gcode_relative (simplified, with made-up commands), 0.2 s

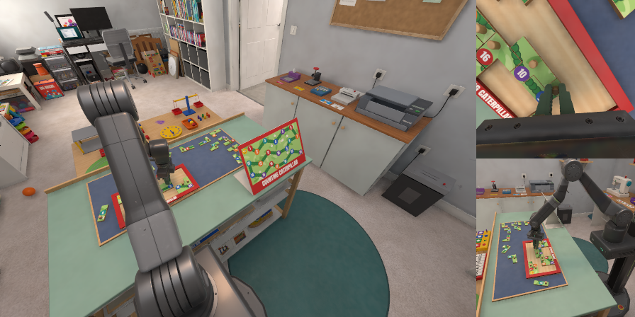R 601 -133 799, 6 9 -99, 83 -56 0, 10. Base. Head -38 44. Camera -102 -51 1538, 57 -44 -69, -61 -79 0

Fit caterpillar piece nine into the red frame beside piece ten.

G91 G1 X0.0 Y0.0 Z0.0 A0.0 B0.0 C0.0 S25.3
